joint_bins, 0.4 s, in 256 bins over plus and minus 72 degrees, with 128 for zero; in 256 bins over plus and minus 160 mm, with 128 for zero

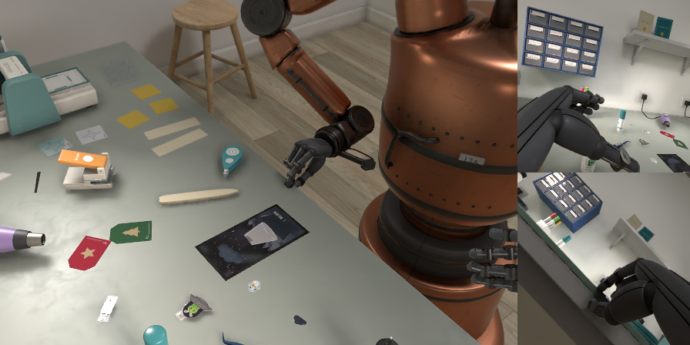R joints 63 94 12 118 -60 -101 -54, 389 -210 -8, 82 -9 -57, 57 -7 82, 5, tips 13 31 103, 13 59 104, 6 37 60, -9 34 53. L joints 38 57 15 95 86 57 -102, 555 156 191, 10 -94 -33, -93 3 -36, 81, tips 13 10 103, 18 -89 104, 3 -89 105, -11 -90 102. Torso joints 202. Camera 1056 185 643, -63 -45 -63, -58 81 0

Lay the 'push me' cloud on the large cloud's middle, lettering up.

128 128 128 129 128 128 128 0 128 130 128 128 126 128 128 128 128 128 128 128 128 128 128 128 128 128 128 255 128 128 128 128 128 128 128 128 128 128 128 128 128
